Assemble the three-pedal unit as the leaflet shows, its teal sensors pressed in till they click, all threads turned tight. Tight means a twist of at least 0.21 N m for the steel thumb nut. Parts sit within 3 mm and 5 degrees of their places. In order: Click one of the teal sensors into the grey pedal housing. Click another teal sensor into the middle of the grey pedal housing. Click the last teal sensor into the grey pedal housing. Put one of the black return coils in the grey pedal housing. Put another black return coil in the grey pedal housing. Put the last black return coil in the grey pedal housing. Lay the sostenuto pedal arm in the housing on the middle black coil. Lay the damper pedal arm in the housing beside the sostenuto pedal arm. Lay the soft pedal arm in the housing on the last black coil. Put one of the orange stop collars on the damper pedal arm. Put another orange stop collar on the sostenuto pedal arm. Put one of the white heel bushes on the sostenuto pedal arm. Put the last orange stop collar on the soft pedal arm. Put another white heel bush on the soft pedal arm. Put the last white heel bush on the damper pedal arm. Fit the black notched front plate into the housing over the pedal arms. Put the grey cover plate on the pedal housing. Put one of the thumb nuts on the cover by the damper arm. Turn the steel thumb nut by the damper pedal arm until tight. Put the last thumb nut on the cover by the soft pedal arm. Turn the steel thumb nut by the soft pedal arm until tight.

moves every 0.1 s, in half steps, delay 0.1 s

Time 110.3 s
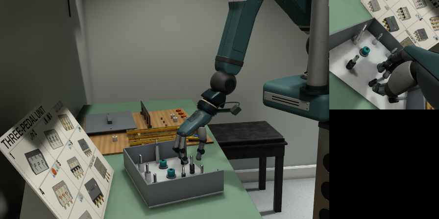C516 R516609497500600497406499465033t515519626i523578628m505555616e575476526

Rt500474497i494521496m501494466
hold
Rm501500492
hold
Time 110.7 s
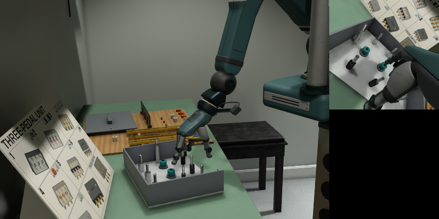C516 R516609497500600497406499465069t515490623i517604624m506544577e575476526

hold
R500478500t500506501i499496501m500500499
R500458500t500516501i499488501
R500448502t500517497i499487501
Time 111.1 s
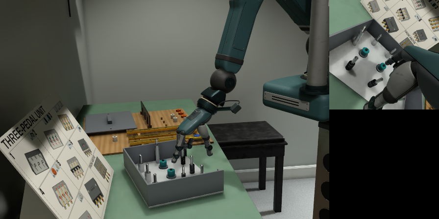C516 R516605497500600497406499465062t515494624i515599626m507544574e577474527

R502456502t500514492i500491498
R500474500t501513484i500491490
Rt501510486i501489482
R500498500t501512490i501490484
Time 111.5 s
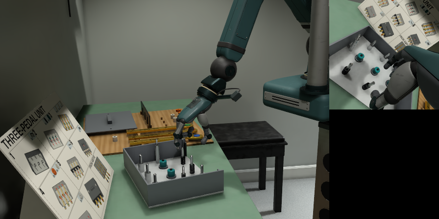C516 R516599497500600497406499465034t516514610i515582616m506544574e581470529

Rt500504496i501491491
Rt500504499i500496498
Rt501503500i501495500 B499500498
Rt500502500i500499500 B495500492
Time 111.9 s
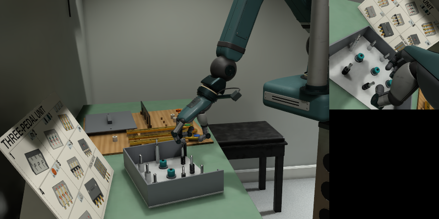C516 R516599497500600497406499465024t516520607i516574608m506544574e582470529

Rt500499500i500499500 B488500482
Rt500499500i500499500 B480501470
Rt500498500 B473501458
R500500500t500500499 B466502448
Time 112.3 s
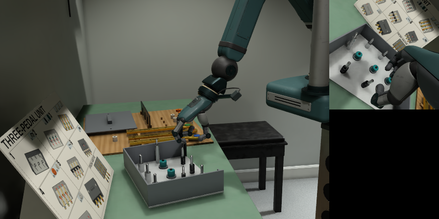C516 R516599500500600497404499472023t516520607i517572608m506544574e584470526

R500500502t500501500 B459502439
Rt500501500i500499500 B454503432
Rt500503500i500496499m500500498 B450503426
R500500502t500501500i500499500m500500499 B447504420
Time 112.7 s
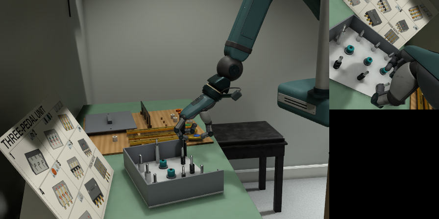C516 R519599507499600498400499491021t516521606i517571607m506544574e591470520

Rt500501500i500501500m500500501 B445504417
Rm500500501 B443505416
B443505417
B445504420
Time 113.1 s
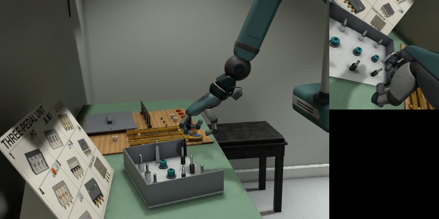C516 R524599514499600498401499515021t516522606i517571607m506544574e597470509

B448504424
B451504428
B456503434
B462503445
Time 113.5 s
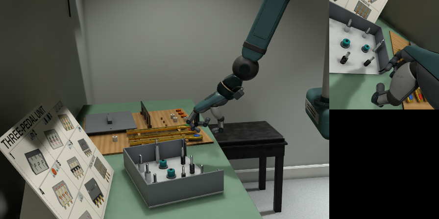C516 R529599519498600498406499533021t516522606i517572607m506544574e599470502

B468502454
R500500500 B474501464
B482501476
B490501485
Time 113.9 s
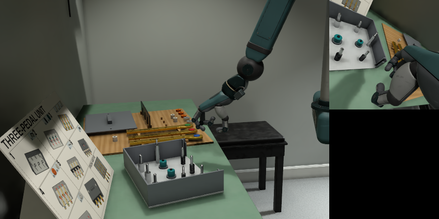C516 R533599520498600498410499544021t516522606i517572607m506544574e600470494

R500500500
hold
hold
R495502516496508502500 B500500500
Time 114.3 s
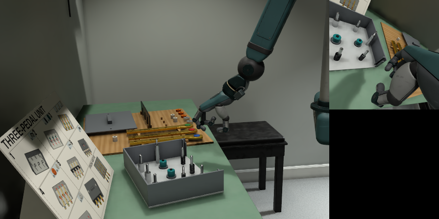C516 R533599520498600498411499546021t516522606i517572607m506544574e600470493

R488506537494516504500
R482510557490526507500
R478512568488530507500
R475510576487534509500
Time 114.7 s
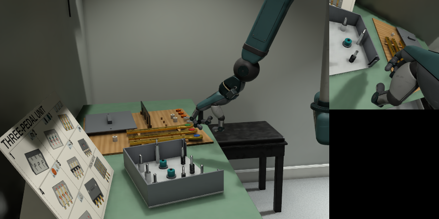C516 R530600528494600494418499557021t516522606i517572607m506544574e599472496

R475512580487534511500
R475514584489534513500
R476514586489534515500
R474514588489534517500
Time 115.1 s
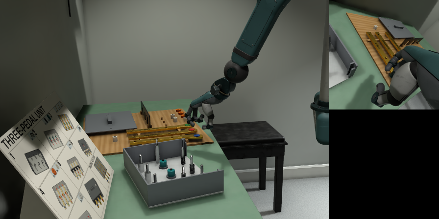C516 R524603544485598486434500575021t516522606i517572607m506544574e595478504

R474514590489534517500
R472516592489534519500
R472516596491534519500
R472518600491532521500
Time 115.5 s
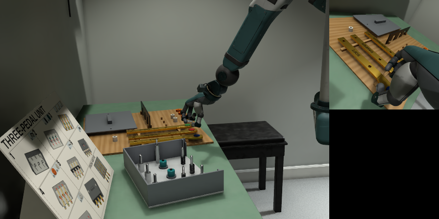C516 R517606561470594484454500589021t516522606i517572607m506544574e592487512

R471518602493530520500
R469518604493530522500
R470518600495528522500
R475514584497522520500
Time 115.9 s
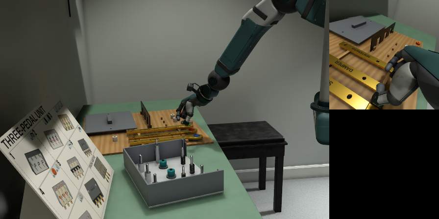C516 R509610584452587487476501597021t516522606i517572607m506544574e589502523

R482510561499516514500
R492504535501508508500
R499502514500504504500
hold
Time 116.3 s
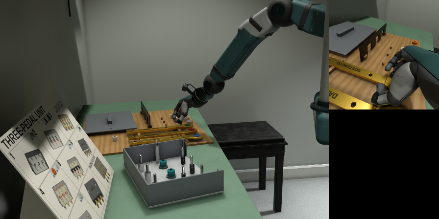C516 R506611593445583490483501599021t516522606i517572607m506544574e589508526

hold
R484506501502498500500
R464512502502496500500
R450522501500494500500
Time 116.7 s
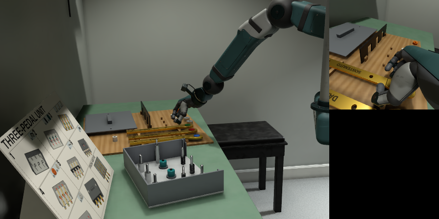C516 R502612593445583490482500598021t516522606i517572607m506544574e587511526

R448528503500496500500
R462534502500496500500
R478536501
R492524501
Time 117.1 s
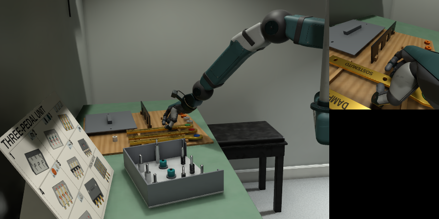C516 R494619593446583488479500598021t516522606i517572607m506544574e584522526

hold
hold
Rt501505500i501495500
hold
hold
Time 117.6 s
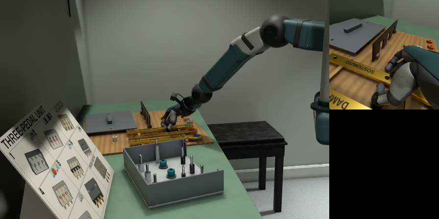C516 R494620594446583488479500598020t516523606i517571607m507544573e584523526

Ri500495500
Rt500501500i500495500
Rt500502500i500495500
Rt500503500i500498500
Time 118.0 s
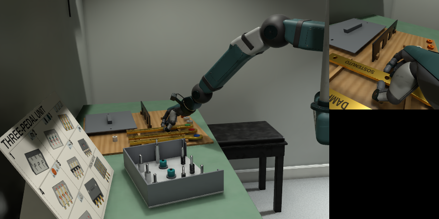C516 R494620594446583488479500598012t517527606i518564608m507544573e584523527

Rt500504500i500501500
Rt500500499i500498499
Rt500503498i501494498m500500499
Rt501507497i502490496m500500497
Rt501509496i502490495m500500497
Rt501510496i502490495m500500497
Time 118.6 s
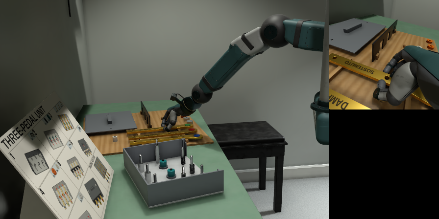C516 R494620594446583488479500598009t517529606i518562608m507544572e584523527

Rm500500497
Rm500500497
Rm500500497
hold
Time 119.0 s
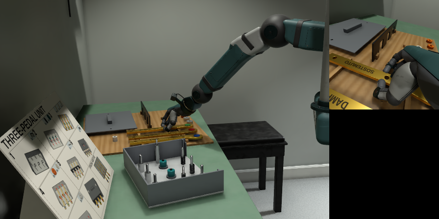C516 R494620594446583488479500598008t518530606i518563608m507544567e584523527

R500500498m500500497
R502482498
R506460496
R523440482i502489495m500501498
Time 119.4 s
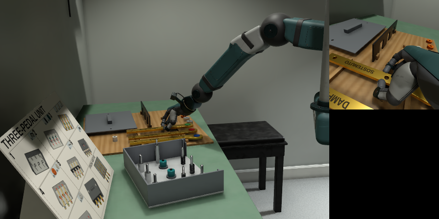C516 R494618593446583488479500598008t518530607i518563608m507544564e584522526

R542436465t500506497i501492496
R559432452t501507497i501491496
R568430443500500500500t501508496i501490495
R572428439t501509496i502489495
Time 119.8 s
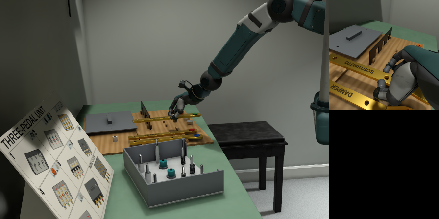C516 R505603585445583489479499598009t518530607i518563608m507545563e590499521

R572430439
R570430439
R568434441498500498500i501489494
R555446452
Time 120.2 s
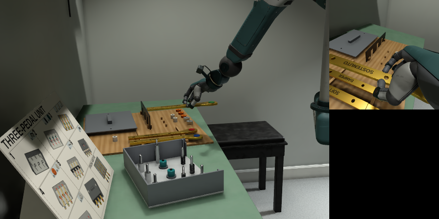C516 R518591574445583489480499598009t518530607i519562608m507545563e597485515

R540460465
R521478481
R507492491500500500500
hold
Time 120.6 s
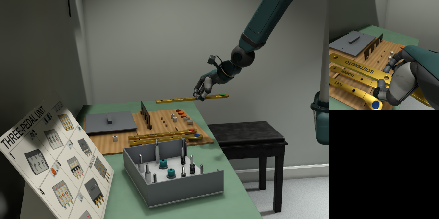C516 R526584568445583489480500598009t518530607i518562608m507545563e604474509

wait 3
R500498498
hold
hold
R500498500
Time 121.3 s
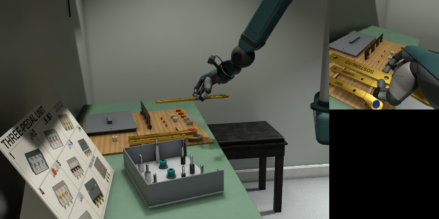C516 R525584568445583489480500598009t518530607i518562608m507545563e605474509

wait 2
B496500503
B486500513
B472499528
R497498492500500500500 B458498544
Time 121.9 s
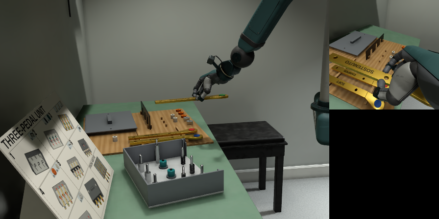C516 R524584566445583488479500598009t518530607i518562608m507545563e603474507

B447497554
R500498498 B439497560
B437496563
B438496562
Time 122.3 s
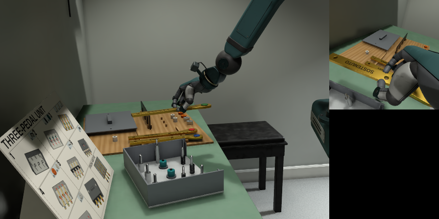C516 R501584521448583479463500593009t518530607i518562608m507545563e588474473

B444497556
B452498545
B466499533
B481499519
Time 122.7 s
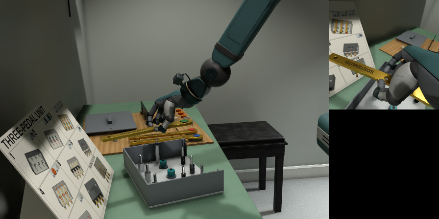C516 R487584478452583472449500586009t518530607i518562608m507545563e581474446

R502500506
hold
hold
hold
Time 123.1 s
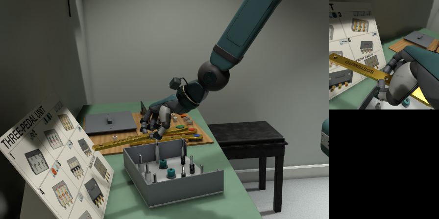C516 R486584473452583471448500585009t518530607i518562608m507545563e580474444

hold
hold
R517510515500502500500
R534522528502506498500
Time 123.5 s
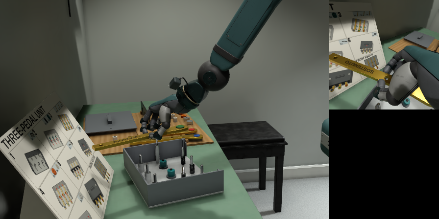C516 R486584473452583471448500585009t518530607i518562608m507545563e580474444

R547532537502508498500
R547534541502508498500
R549534541502510498500
R549534543502510498500
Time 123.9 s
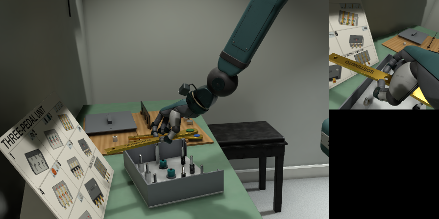C516 R493590479452584474452499588009t518530607i518562608m507545563e581475448

R553536543502510498500
R551534545502510496500
R551534543502510496500
R549534543502510498500
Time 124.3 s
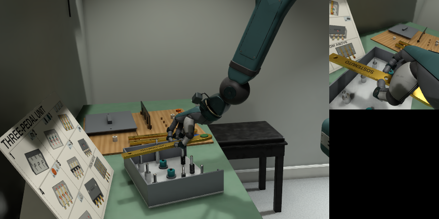C516 R503597488452585478458499591009t518530607i518562608m507545563e581478453

R545530539502508498500
R538524534502508498500
R523514521
hold
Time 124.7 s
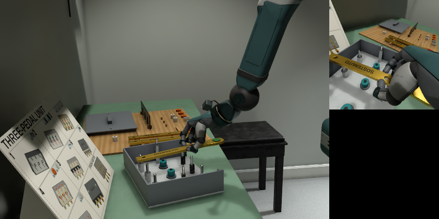C516 R512603496452586482463499593009t518530607i518562608m507545563e581480458

hold
hold
hold
hold
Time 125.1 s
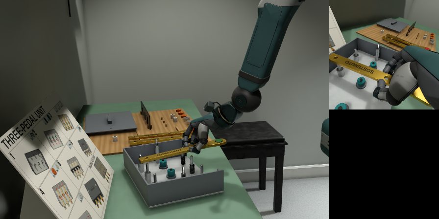C516 R513604497452586483464499593009t518530607i518562608m507545563e581481459

R502500502
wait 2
R500498500
hold
R500500500
R500508500
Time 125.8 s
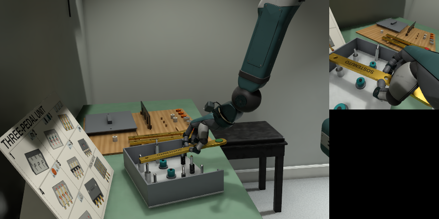C516 R513604497452586483464499593009t518530607i518562608m507545563e581481459

R500516500
R500520500
R502516500
R502508500
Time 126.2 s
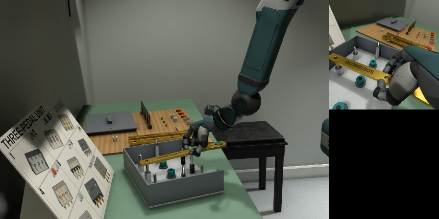C516 R513607497452586483464499593009t518530607i518562608m507545563e580483461

hold
hold
hold
R500508498
R500518498
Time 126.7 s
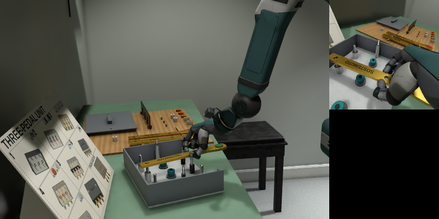C516 R513608497452586483464499593009t518530607i518562608m507545563e579484461

R500530500
R500532500
R500524500
hold
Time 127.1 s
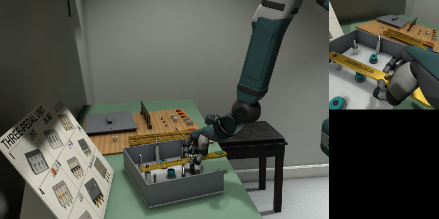C516 R513613497452586483464499593009t518530607i518562608m507545563e577488462

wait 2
Rt500505498i501494498
Rt500501500i500499500
Rt500498500i500502500
Rt500495500i500504500
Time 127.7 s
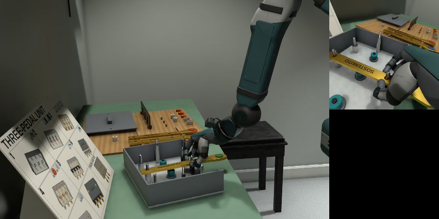C516 R513615497452586483464499593009t518530607i518562609m507545563e576489463

Rt500494501i500505500
Rt500497500m500500502
Ri499502499m500499506
Rt499501499m500498507
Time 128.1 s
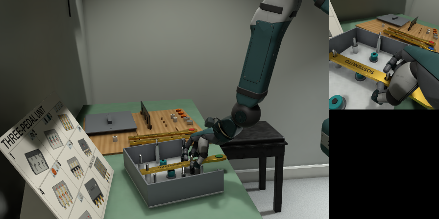C516 R513615497452586483464499593017t518524607i518568609m507545564e576489463

Rm500499507
Rm500500506
hold
hold
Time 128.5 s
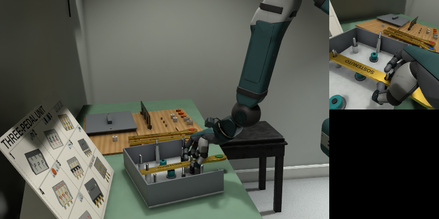C516 R513615497452586483464499593015t517525607i517568608m507543572e576489463

R502484500
R502464500
R500446500
R500440500
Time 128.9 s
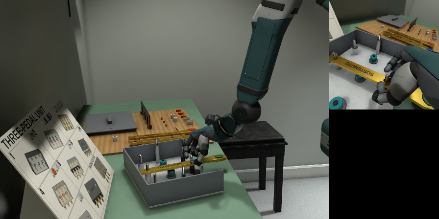C516 R513610497452586483464499593016t517525607i517568608m507544574e579484461

R500446500
R500458500
R500478500
R500492500
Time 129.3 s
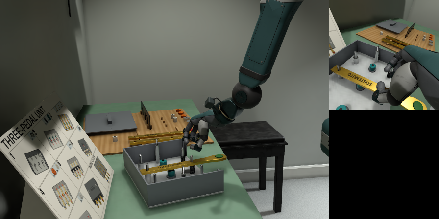C516 R513600497452586483464499593016t517525607i517568608m507544574e584478458

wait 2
Rt501500501i500501502
Rt501495508i498509510
Rt501481517i498523517
Rt499470516i498530514
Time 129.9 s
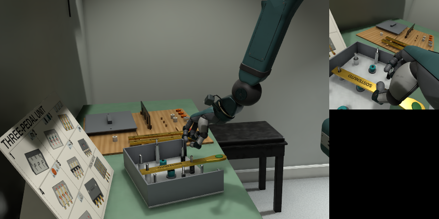C516 R513600497452586483464499593021t518522612i516574615m507544574e584478458

Rt500471508i500524506
Rt498480500i501513499
Rt498490498i501506498
hold
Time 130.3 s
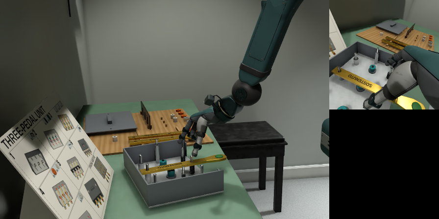C516 R513600497452586483464499593068t517490624i515603624m507544574e584478458

hold
R499482520500502500500t500511501i500489501
R499468544500506500500t500516501i500488500
R499476574500512500500t500515501
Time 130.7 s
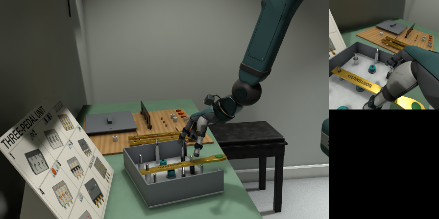C516 R513599498452586483465499594067t515490624i515600625m507544574e584477458

R496494596500514500500t500512500i500491499
R497508610500516500500t500513500i500487500
R499510614500516500500t500513500i500486500
R501508614500514500500t500512500i500487500
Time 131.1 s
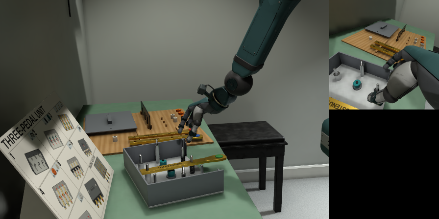C516 R512597519450586488475499597037t515511624i515581625m507544574e586482466

R499508614500514498500t500509500i500495500
R499510614500514500500t500502500i500496500
R501510614500512500500t500502500
R501510614502512500500t500499500i500499500
